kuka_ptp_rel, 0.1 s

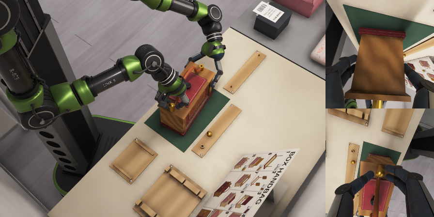R joints -42 -10 104 -30 -68 -129, 388 -16 964, -1 0 -100, -100 9 1, 24, tips 0 -21 145, 12 20 147, -12 20 147. L joints 23 14 43 69 -72 126, 453 179 872, -26 -77 -59, 95 -32 0, 96, tips 0 58 145, 12 -56 146, -12 -56 146. Torso joints 836. Base. Camera 551 -636 2039, -15 48 -86, 97 24 -4

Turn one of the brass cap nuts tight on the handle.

R: PTP_REL {A1 1.51, A2 -0.39, A3 0.34, A4 5.79, A5 2.27, A6 -9.56}
R: GRIP(23.6)
L: GRIP(81.3)
L: SET_middle({middle_x 0.0, middle_y -1.0, middle_z 0.8})
